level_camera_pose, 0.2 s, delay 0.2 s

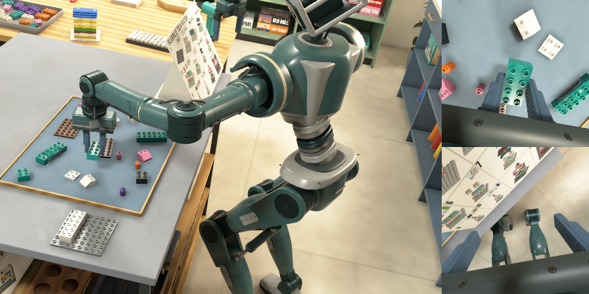R 119 730 1771, 0 100 0, 67 0 74, 110. L -241 902 1235, 0 100 0, -100 0 4, 30. Base. Camera 979, 7 57 82, 99 -13 0
R530682693500600500567500574110 L440726559500600500400500504030 B500500500

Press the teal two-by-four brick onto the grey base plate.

L445728533501600500400501509019
